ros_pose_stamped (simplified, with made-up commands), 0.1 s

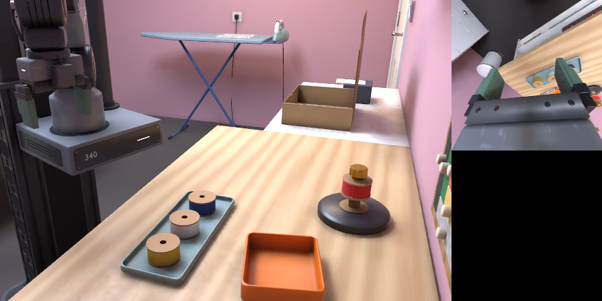R 365 -211 212, 0 0 -100, 0 100 0, 94. Base. Camera 1063 -563 426, -60 71 -37, 76 64 0
pose: {position: {x: 0.3646, y: -0.2111, z: 0.2124}, orientation: {x: 0.000, y: 1.000, z: 0.000, w: 0.001}}
gripper: {position: 0.0940}
base: {forward: 0.0000, left: 0.0000, turn_left: 0.000}

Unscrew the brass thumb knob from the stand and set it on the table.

pose: {position: {x: 0.3666, y: -0.2107, z: 0.2116}, orientation: {x: 0.000, y: 1.000, z: 0.000, w: 0.000}}
base: {forward: 0.0288, left: 0.0009, turn_left: 0.072}
